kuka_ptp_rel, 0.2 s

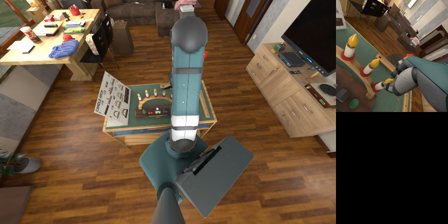R joints 38 26 133 -15 -3, 424 -268 1017, -4 -2 -100, 81 -58 -2, 4, tips 15 33 124, 16 59 125, 7 45 63. Torso joints 775. Base. Camera -9 131 1709, 38 -31 -87, -63 -77 0

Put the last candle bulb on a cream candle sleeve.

PTP_REL {A1 0.00, A2 0.14, A3 0.82, A4 -1.98, A5 1.47}
GRIP(0.0)
